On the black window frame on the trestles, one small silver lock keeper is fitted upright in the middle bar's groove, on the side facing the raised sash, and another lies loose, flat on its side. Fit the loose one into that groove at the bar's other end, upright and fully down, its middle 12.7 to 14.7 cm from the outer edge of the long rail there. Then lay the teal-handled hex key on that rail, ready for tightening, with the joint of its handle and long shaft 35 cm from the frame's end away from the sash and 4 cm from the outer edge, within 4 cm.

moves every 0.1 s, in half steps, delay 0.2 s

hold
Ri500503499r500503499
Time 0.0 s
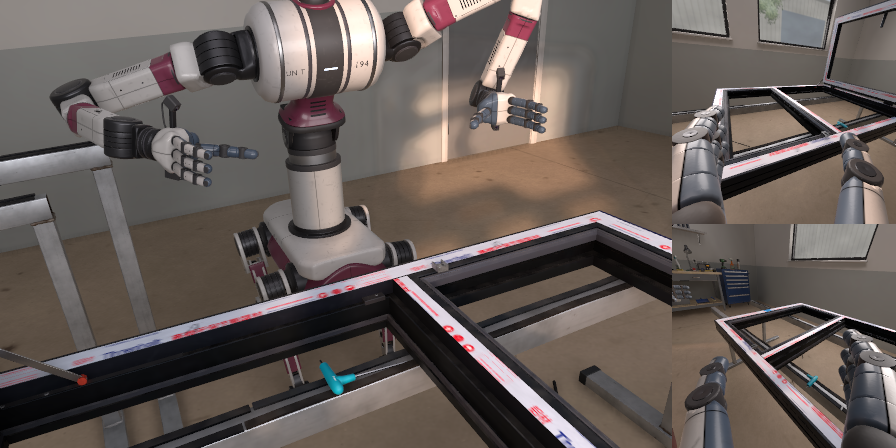C524 R448562462592516463465487407126t500425645i523574647m500574647r477574647e345544546 L593571531494507400400502507126t500576645i523426647m500426647r477426647e616491573

Ri500511495r500511495
Ri500517491r500517491
Ri500520489r500520489
hold
Ri500513491r500513491
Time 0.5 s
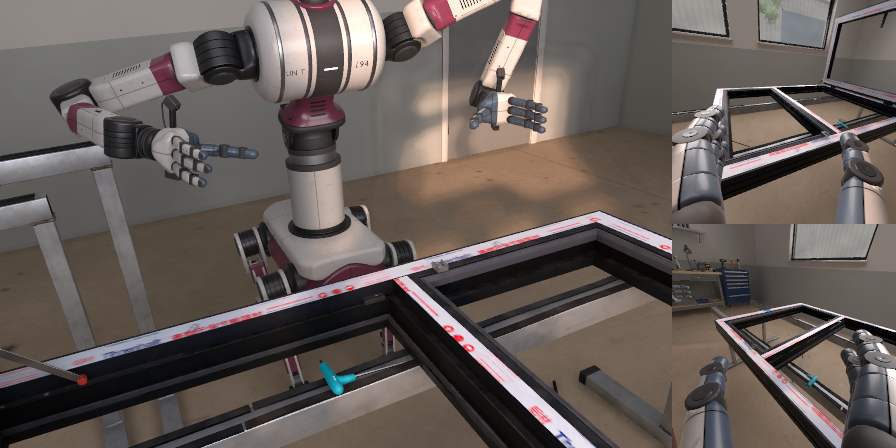C524 R448562462592516463465487407126t500425645i523582643m500574647r477582643e345544546 L593571531494507400400502507126t500576645i523426647m500426647r477426647e616491573

Ri500507494r500507494
hold
Rt500501500i500504496m500499500r500504496
R504502499499500503500t500509500m500491500
R512502499501498504500t500512500m500488500
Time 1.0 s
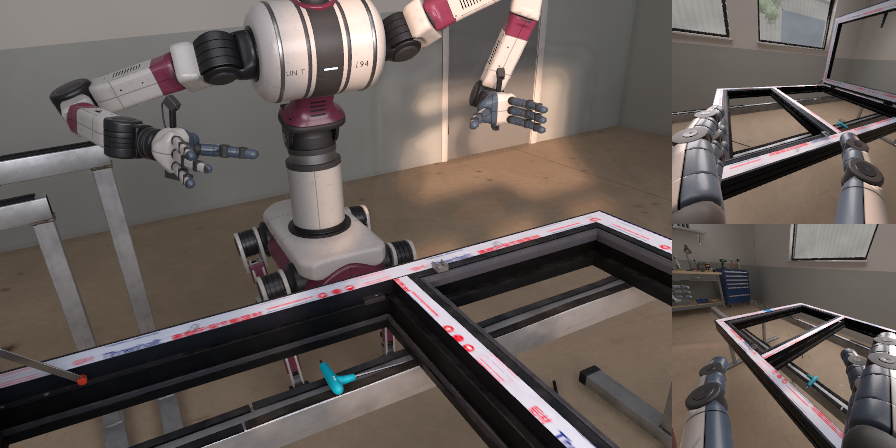C524 R448562462592516463465487407126t500424645i523599632m500574647r477599632e345544546 L593571531494507400400502507126t500576645i523426647m500426647r477426647e616491573

R522506500501498512500t500511500m500489500
R533510499501496519500t500509499m500490499
R546512500503494525500t500508499m500489499
R559514498503492532500t500507500m500489500
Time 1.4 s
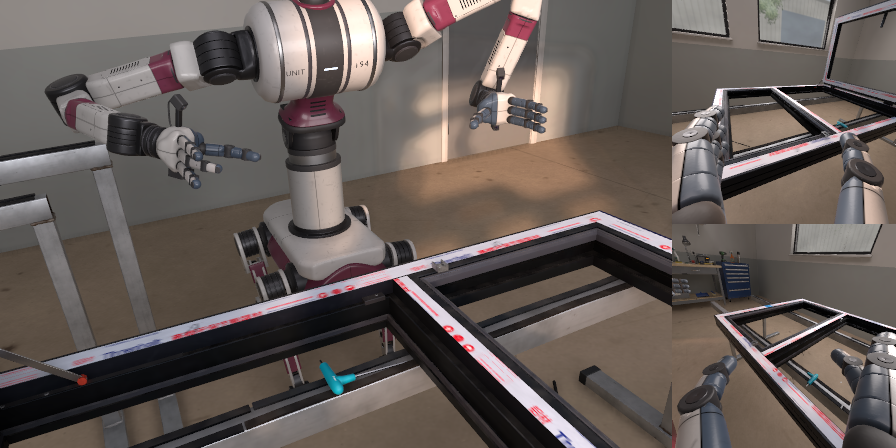C524 R451563462591521464467485407108t500436645i523599633m500561647r477599633e345541542 L593571531494507400400502507126t500576645i523426647m500426647r477426647e616491573

R569518501502492535500t500506500m500488500
R573518500503492537500t500507500m500487500
R571518497503492537500t500508500m500488500
R570518495502494538500t500509500m500488500
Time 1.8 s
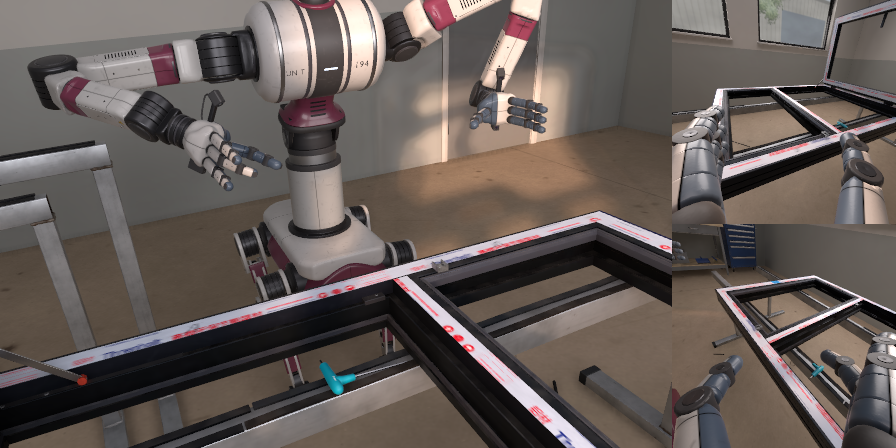C524 R464567462586542471477480405087t500443645i523599633m500548647r477599633e348529526 L593571531494507400400502506126t500576645i523426647m500426647r477426647e616491573

R570518495502494538500t500509500m500488500
R570516495502494538500t500509500m500489500
R571518497502494538500t500509500m500495500
R572518499502492538500t500509500m500495500
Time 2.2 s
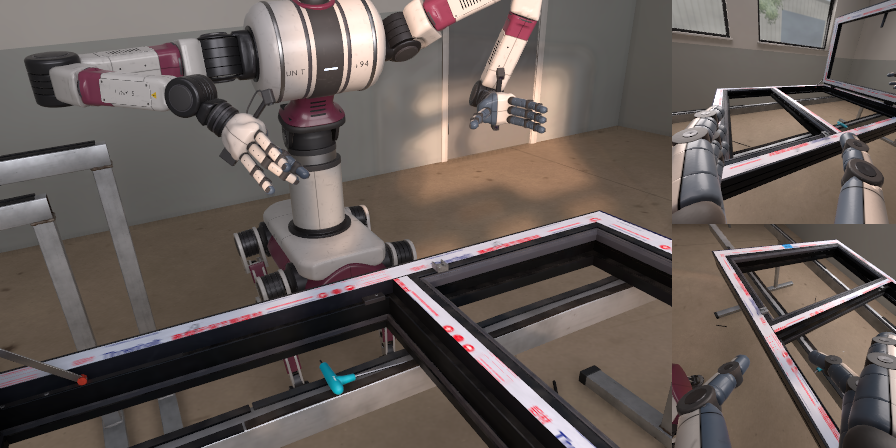C524 R479571461573564476488478403065t500451645i523599633m500534647r477599633e360525504 L593571531494507400400502506126t500576645i523426647m500426647r477426647e616491573

R572518499503492539500t500510500
R572518499503492539500t500511500m500498500
R574518497502492538500t500501500m500498500
R574520497502492538500t500507498i500503498m500488497r500503498
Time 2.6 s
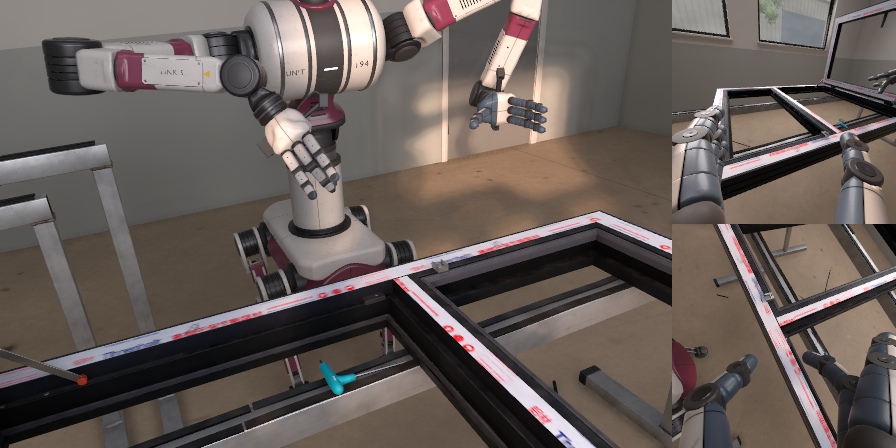C524 R493575461553582482500478402049t500461645i523599633m500528647r477599633e381519485 L593571531494507400400502506126t500576645i523426647m500426647r477426647e616491573

R575520499502492538500t500505500i500504496m500499500r500504496e638478460
R573520500503492537500t500507499i500503497m500493498r500503497
R573522500503492537500t500514497i500499501m500486495r500499501
R574520497501492536500t500502500i500502499m500505501r500502499
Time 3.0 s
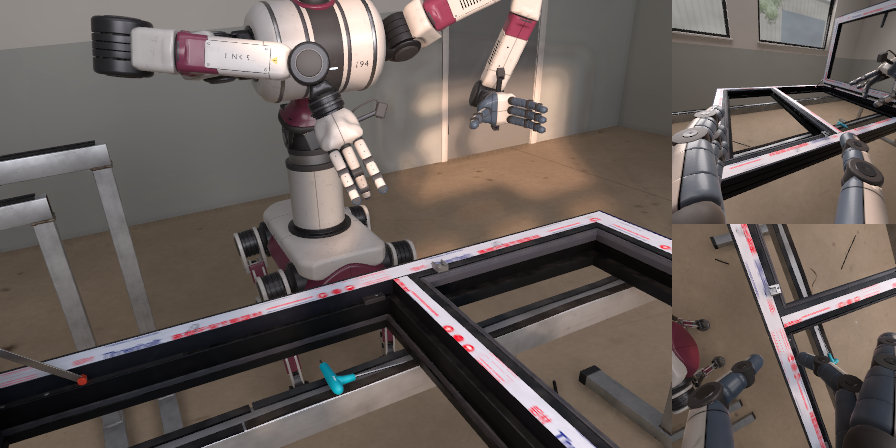C524 R509580460530594486511482402037t500468645i523601631m500523646r477601631e409512473 L593571531494507400400502506126t500576645i523426647m500426647r477426647e616491573

R575520499501492536500e645500509
R573520500501492536500e645512519
R572522499501492536500e647520532
R571522497501492536500i500502498r500502498e646526545
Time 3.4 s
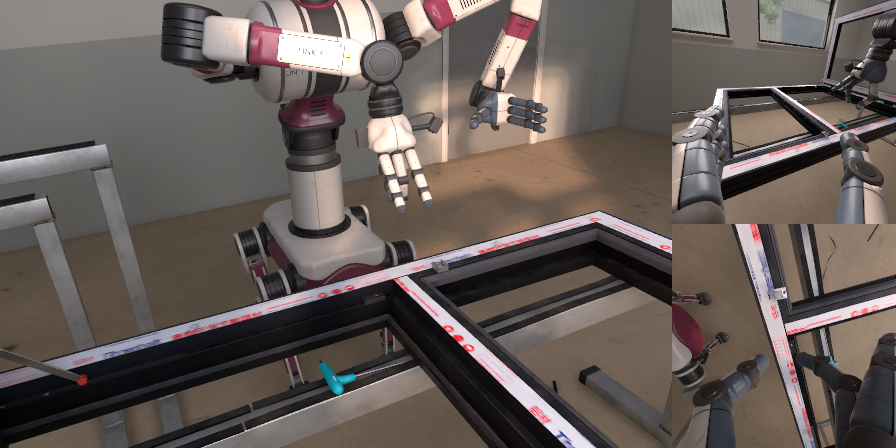C524 R524584460504599490521489403034t500472644i523601630m500525646r477601630e439510472 L593571531494507400400502506126t500576645i523426647m500426647r477426647e616491573

R565518499500492532500e633530554
R554516501501494526500
R539512500499496520500
R526510499499496513500
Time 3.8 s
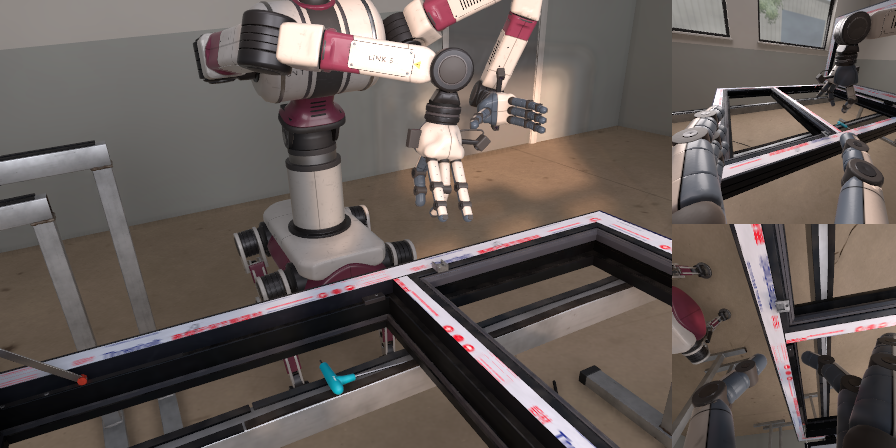C524 R537588460480598492528498404039t500471645i523601631m500528647r477601631e469516480 L593571531494507400400502506126t500576645i523426647m500426647r477426647e615491573

R515506497
hold
R499500498498500501500
hold
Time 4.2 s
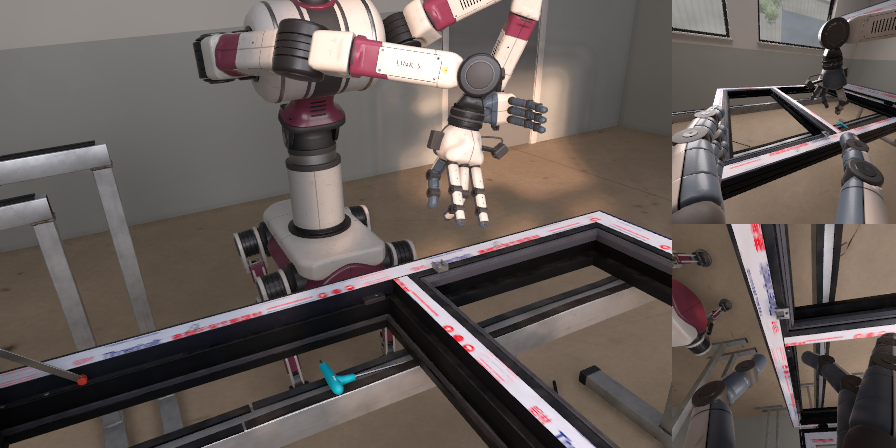C524 R542590460473596492530501405039t500471645i523601631m500528647r477601631e483521489 L593571531494507400400502506126t500576645i523426647m500426647r477426647e615491573

R500500500
R500504500 L500502500
R500520500e499516488 L500516500503500501500e504516492
R500542500503500501500e497534471 L502538499e510538476
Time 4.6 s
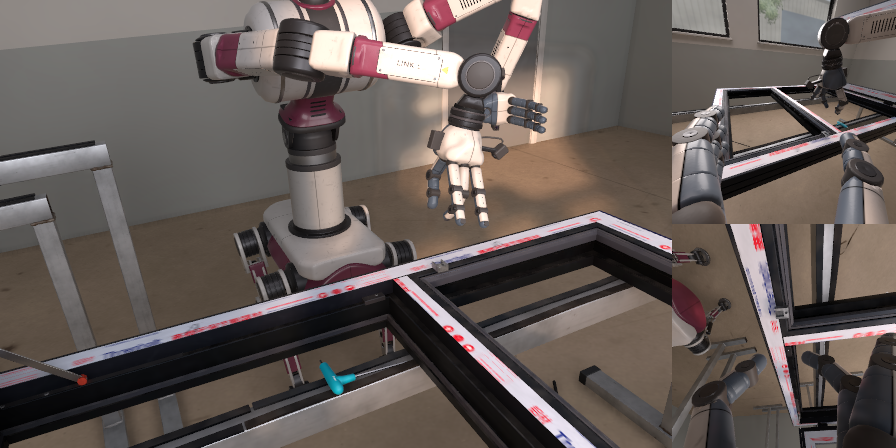C524 R542590460472596491530500405039t500471645i523601631m500528647r477601631e484521489 L593571531494507400400502507126t500576645i523426647m500426647r477426647e616491573

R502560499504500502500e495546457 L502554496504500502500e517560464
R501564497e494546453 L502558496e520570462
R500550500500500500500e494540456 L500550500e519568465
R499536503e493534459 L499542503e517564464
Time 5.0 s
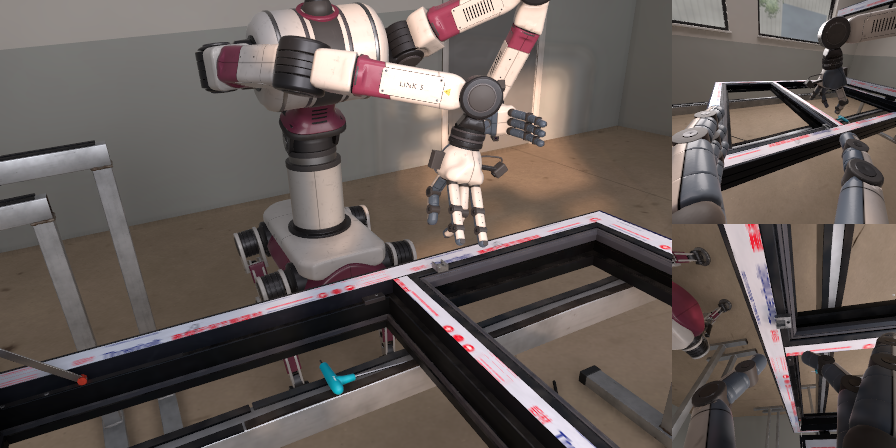C524 R542601460471595493530502405039t500471645i523601631m500528647r477601631e483527484 L593580531494510401400500507126t500576645i523426647m500426647r477426647e618499569

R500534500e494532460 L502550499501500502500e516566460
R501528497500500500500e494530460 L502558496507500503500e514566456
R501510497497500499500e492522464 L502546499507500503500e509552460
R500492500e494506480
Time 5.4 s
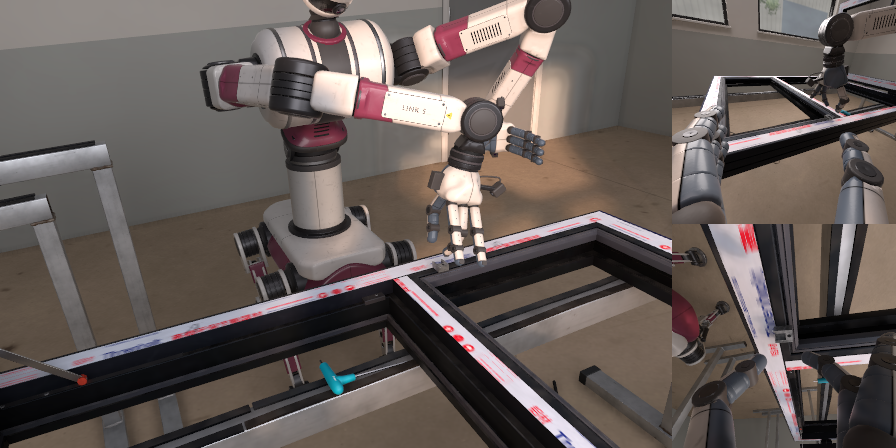C524 R542609460472596493530502405039t500471645i523601631m500528647r477601631e482535475 L593591531493511401400500507126t500576645i523426647m500426647r477426647e621513561

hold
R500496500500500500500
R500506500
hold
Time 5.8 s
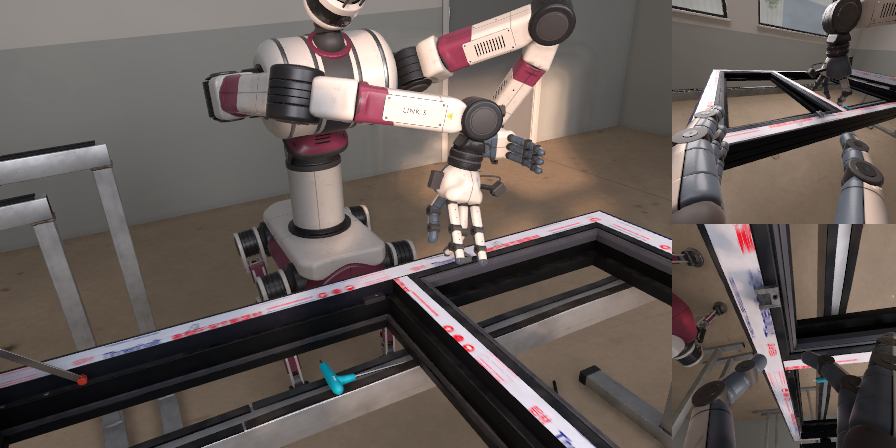C524 R542608460472596491530500405039t500471645i523601631m500528647r477601631e480537470 L594595531493513401400499507126t500576645i523426647m500426647r477426647e622519555

hold
R509502506
R520504511499500503500
R538508520499498506500
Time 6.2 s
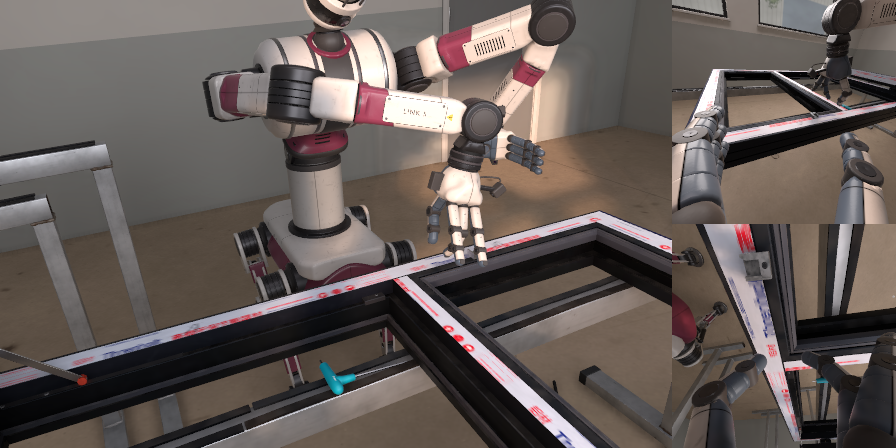C524 R542608460472596491531500405039t500471645i523601631m500528647r477601631e480537470 L594595531493513401400499507126t500576645i523426647m500426647r477426647e622519555

R546508524496498505500
R533506519498498504500
hold
hold
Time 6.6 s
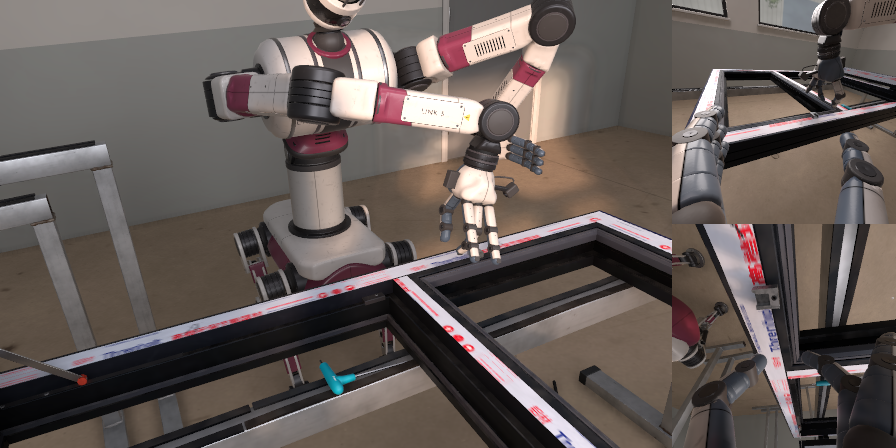C524 R550610464469595490531500405039t500471645i523601631m500528647r477601631e489539476 L594595531493513401400499507126t500576645i523426647m500426647r477426647e622519555

L500500500
hold
hold
hold
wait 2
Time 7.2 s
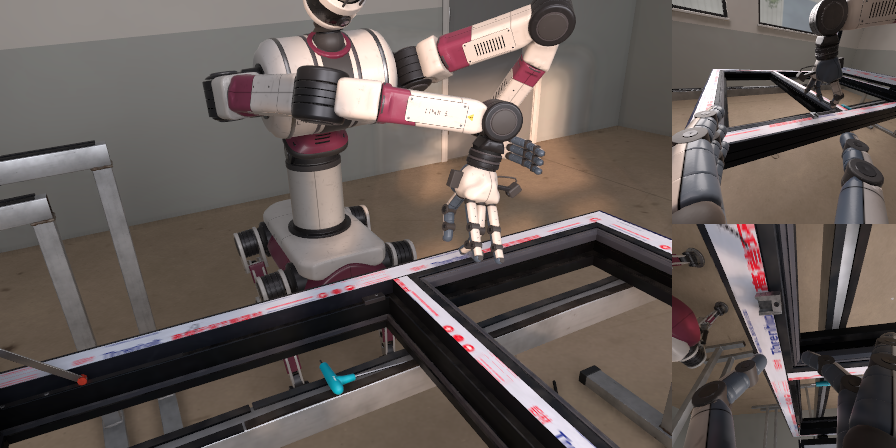C524 R550610464469594490532500405039t500471645i523601631m500528647r477601631e491540478 L594595531493513401400499507126t500576645i523426647m500426647r477426647e622519555

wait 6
R505502504501500494500
R513502508503500491500
R524502513506500484500
R534504518508500477500e486508487
R537504518509500474500e483512485
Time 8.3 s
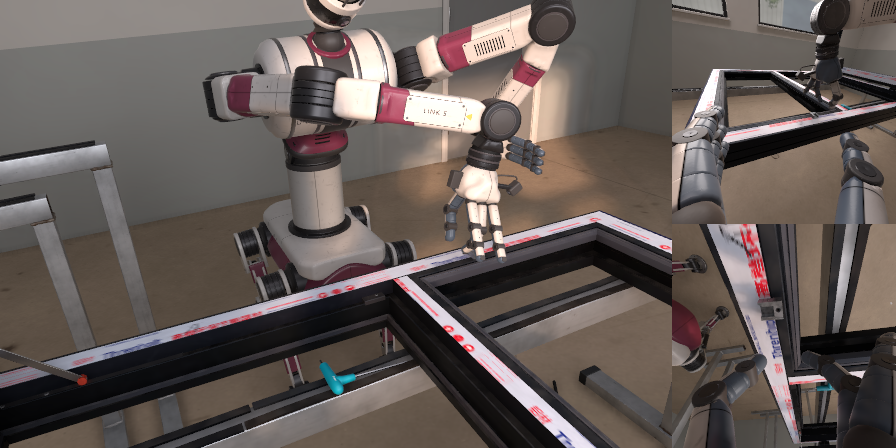C524 R552610465473596491532500405039t500471645i523601631m500528647r477601631e490540477 L594595531493513401400499507126t500576645i523426647m500426647r477426647e622519555

R534504518509500474500
R527502515505500479500
R520502511504500485500
hold
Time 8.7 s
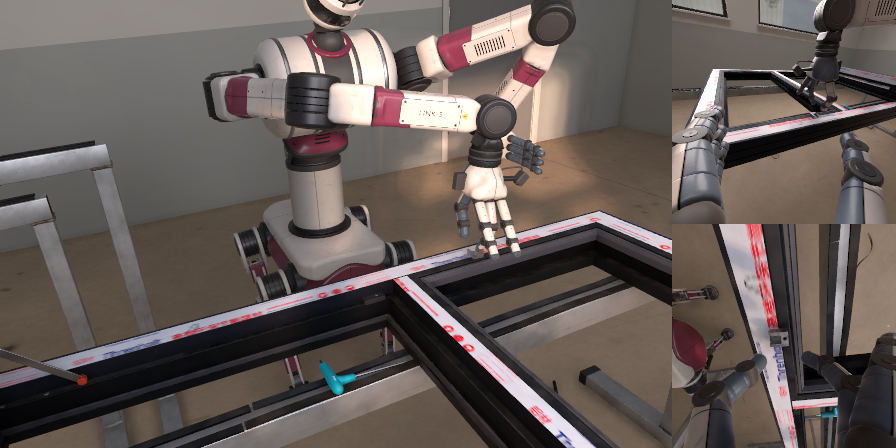C524 R560611469491599497532500405039t500471645i523601631m500528647r477601631e487541475 L594595531493513401400499507126t500576645i523426647m500426647r477426647e622519555

hold
hold
R500508500t500502500i500502498m500497499r500502498
R501518502t500506499i500499500m500490498r500499500
R501528502t500502500i500502498m500496499r500502498
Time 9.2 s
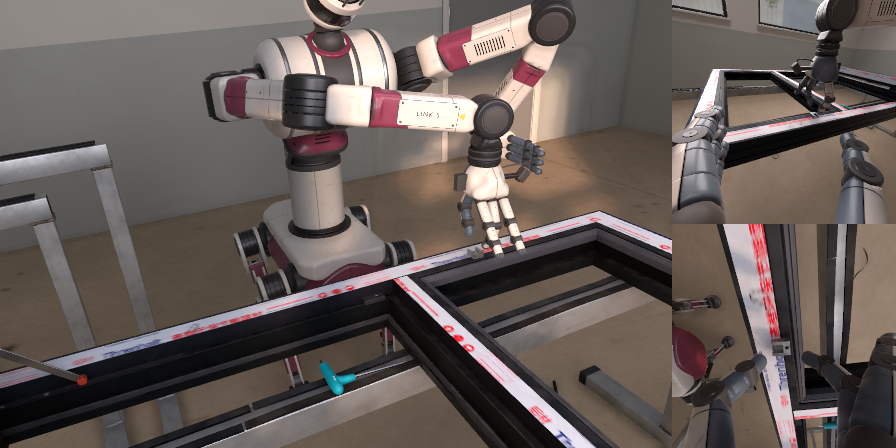C524 R562611470495600498532500405039t500471645i523601631m500528647r477601631e486541474 L594595531493513401400499507126t500576645i523426647m500426647r477426647e622519555

R503530501502502499500t500507499i500500499m500490498r500500499
R502526499t500498500i500504496m500504501r500504496
R500520500500500500500
R500514500t500497501i500504496r500504496
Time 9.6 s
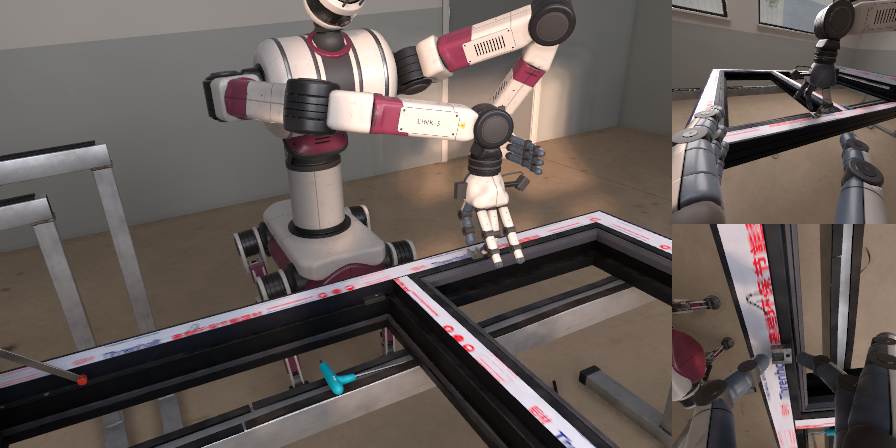C524 R562615470495600498532500405030t500474644i523598633m500522645r477598633e487544474 L594595531493513401400499507126t500576645i523426647m500426647r477426647e622519555

R500508500
R500508500m500503501
Rt500498501
Rm500503501
